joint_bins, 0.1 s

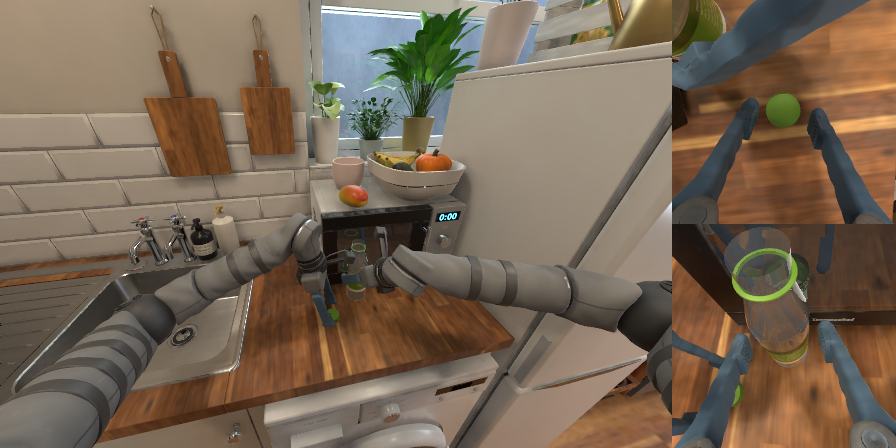R joints 87 32 -93 112 -157 71 -135, 615 1 98, 65 35 -67, 47 -88 0, 78. L joints 65 30 -60 99 -144 119 114, 533 81 35, 1 -24 -97, -100 -6 0, 58. Camera 110 11 544, 87 11 -48, 12 -99 0

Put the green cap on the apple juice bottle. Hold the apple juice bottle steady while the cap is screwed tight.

128 127 128 126 129 127 127 160 128 127 127 127 128 127 128 120
